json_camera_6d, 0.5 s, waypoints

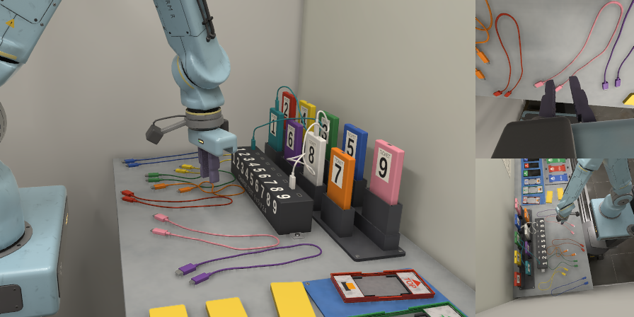R -58 24 898, 3 94 35, 56 27 -78, 21. Base. Camera 1212, 3 -95 -31
{"arm": {"position": [-0.058, 0.024, 0.898], "rotation": [0.829, -0.214, 0.517, 0.559, 0.272, -0.784], "gripper": 0.021}, "base": [0.000, 0.000, 0.000]}

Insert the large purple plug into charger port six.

{"arm": {"position": [-0.078, 0.131, 0.766], "rotation": [0.661, 0.206, 0.722, 0.680, 0.242, -0.692], "gripper": 0.021}, "base": [0.000, 0.000, 0.000]}
